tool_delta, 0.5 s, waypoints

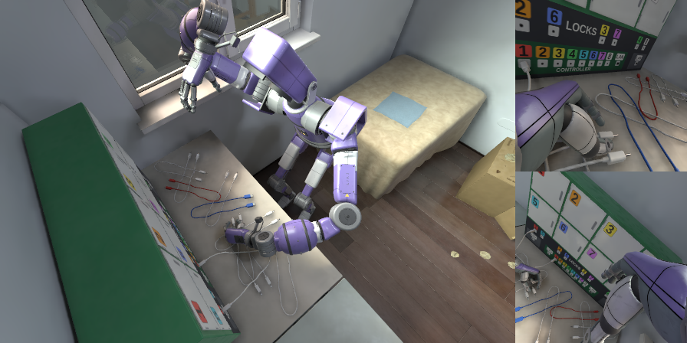R -204 517 616, 0 100 0, -66 0 -75, 96, tips 15 -12 123, 21 106 124, 4 106 125, -13 107 122. L -176 982 381, -20 64 74, 97 0 26, 12, tips 15 -27 125, 15 -66 125, 6 -44 74, -10 -40 66. Base. Camera 1006, -6 84 54, 100 7 0

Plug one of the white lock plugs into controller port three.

R500500500 L494500507500500500501t500501500i499500500m500500500r500500499 B500500500
